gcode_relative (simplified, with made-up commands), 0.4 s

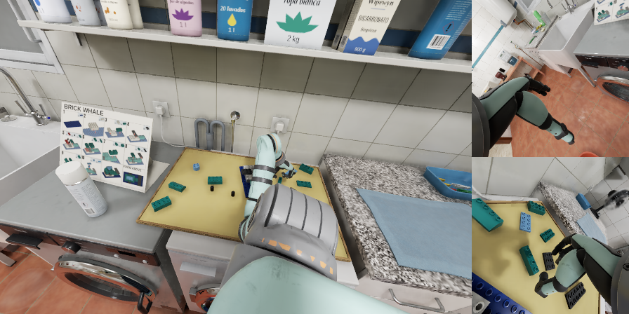R 76 -657 919, 2 1 -100, -88 -48 -3, 25, tips 13 13 91, 13 66 91, 5 37 62. L 540 148 1095, 0 0 -100, -100 0 0, 81, tips 13 10 103, 18 -89 104, 3 -90 105. Base. Head -66 36. Camera 69 -81 1431, 28 -74 -61, -91 -41 7

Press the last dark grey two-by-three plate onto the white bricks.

T1 G91 G1 X-41.4 Y-5.6 Z-9.8 A-0.2 B0.6 C-28.5 S25.5
